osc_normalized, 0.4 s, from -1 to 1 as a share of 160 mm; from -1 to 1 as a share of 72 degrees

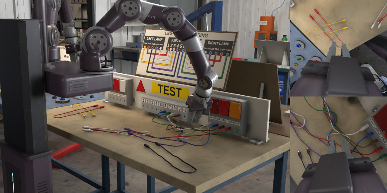R 466 -312 94, 23 46 -86, 91 -41 2, 21. L 329 372 260, 10 -11 -99, -71 -71 1, 21. Base. Camera -748 -1298 530, 67 71 -21, 73 -69 0

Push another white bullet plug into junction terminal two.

[-0.269, 0.343, -0.037, -0.168, 0.006, 0.484, 0.55, 0.000, 0.000, 0.000, 0.000, 0.000, 0.000, 0.55, 0.000, 0.000, 0.000]
